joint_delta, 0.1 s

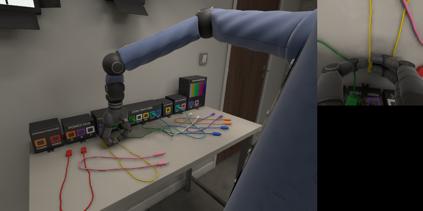R joints 104 18 -116 102 -65 3 78, 763 1 2, 10 2 -99, -8 100 1, 3, tips 0 -15 157, 15 9 158, -15 13 159. Torso joints 659. Base. Camera 82 250 423, 77 -55 -33, -58 -81 0

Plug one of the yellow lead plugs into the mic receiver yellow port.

R499500499500501497499497t500521486i500484491m500482489 B500500500
